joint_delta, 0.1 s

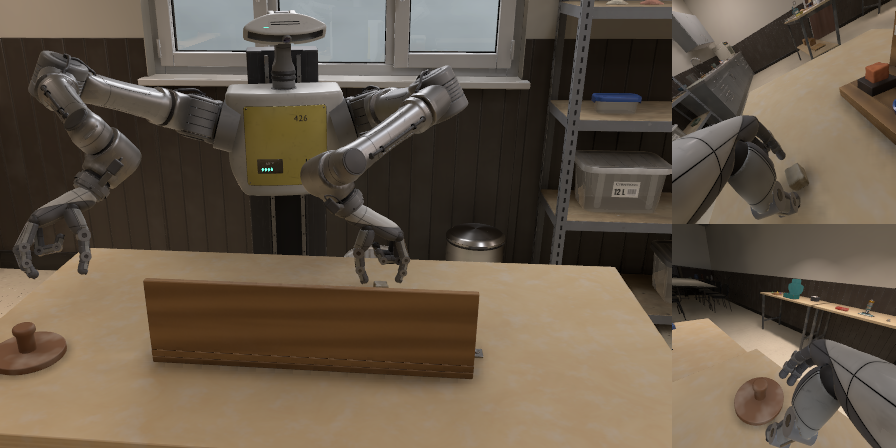R joints 105 70 -105 85 -118 70 -53, 758 -414 123, 49 5 -87, 27 -96 10, 63, tips 12 9 134, 25 89 135, 6 86 135, -11 43 71. L joints 103 40 -101 76 -93 98 -35, 674 171 37, 12 -1 -99, 0 -100 1, 32, tips 13 -17 134, 16 -85 135, 7 -47 80, -11 -43 71. Torso joints 551. Base. Camera 1836 -21 601, -93 8 -36, 9 100 -1

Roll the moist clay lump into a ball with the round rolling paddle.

R491483489421548439350490t501505500i500497500m500498500r500500499 L531544505604460471566499t500501500m500500500r500500499 T499 B500500500
